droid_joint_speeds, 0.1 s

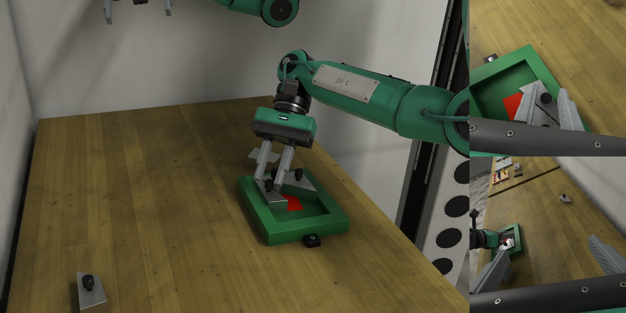R joints 30 2 -10 85 70 -97 121, 608 -17 303, -9 87 -48, 99 4 -12, 110. L joints 3 31 -57 112 -20 -108 -64, 365 254 69, 34 60 -72, 87 -49 1, 28. Torso joints 930. Camera 482 982 522, -7 -87 -49, -100 7 1

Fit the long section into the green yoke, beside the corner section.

[0.00, 0.00, 0.00, -0.01, 0.00, 0.00, 0.00, 0.00, 0.15, 0.26, 0.09, 0.13, 0.21, 0.21, -0.26, 0.74, 0.000]
